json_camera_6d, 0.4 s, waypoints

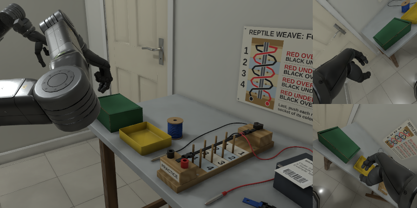R -191 -46 840, 0 94 34, 76 -22 61, 19, tips 16 30 123, 23 64 125, 6 65 124, -10 40 65, -21 39 59. L -452 -171 1115, 1 94 35, -91 15 -39, 28, tips 15 -26 124, 24 -68 125, 7 -69 125, -10 -40 66, -21 -39 60. Base. Camera 440, -1 -94 -34
{"right": {"position": [-0.191, -0.046, 0.840], "rotation": [-0.650, -0.257, 0.715, 0.760, -0.217, 0.613], "gripper": 0.019, "thumb": [0.016, 0.030, 0.123], "index": [0.023, 0.064, 0.125], "middle": [0.006, 0.065, 0.124], "ring": [-0.010, 0.040, 0.065], "little": [-0.021, 0.039, 0.059]}, "left": {"position": [-0.452, -0.171, 1.115], "rotation": [0.415, 0.312, -0.855, -0.910, 0.150, -0.387], "gripper": 0.028, "thumb": [0.015, -0.026, 0.124], "index": [0.024, -0.068, 0.125], "middle": [0.007, -0.069, 0.125], "ring": [-0.010, -0.040, 0.066], "little": [-0.021, -0.039, 0.060]}, "base": [0.000, 0.000, 0.000]}

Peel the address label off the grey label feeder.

{"right": {"position": [-0.181, -0.037, 0.741], "rotation": [-0.704, -0.239, 0.669, 0.711, -0.247, 0.659], "gripper": 0.026, "thumb": [0.015, 0.026, 0.124], "index": [0.024, 0.067, 0.126], "middle": [0.006, 0.068, 0.125], "ring": [-0.010, 0.040, 0.066], "little": [-0.021, 0.039, 0.059]}, "left": {"position": [-0.452, -0.171, 1.113], "rotation": [0.415, 0.312, -0.855, -0.910, 0.150, -0.387], "gripper": 0.028, "thumb": [0.015, -0.026, 0.124], "index": [0.024, -0.069, 0.125], "middle": [0.007, -0.069, 0.125], "ring": [-0.010, -0.040, 0.066], "little": [-0.021, -0.039, 0.060]}, "base": [0.000, 0.000, 0.000]}
